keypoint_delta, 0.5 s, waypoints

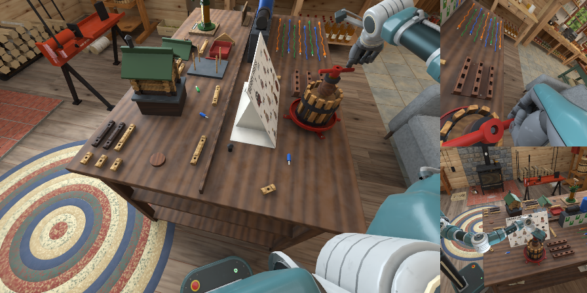R 452 375 601, 0 100 0, 62 0 78, 0, tips 21 44 80, 16 53 126, 6 43 75, -10 40 66, -23 38 60. Base. Camera 632, 0 82 58, 100 0 0

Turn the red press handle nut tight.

R504500495500500498500500498t500500501i502488496m500500500r500500501l500500500
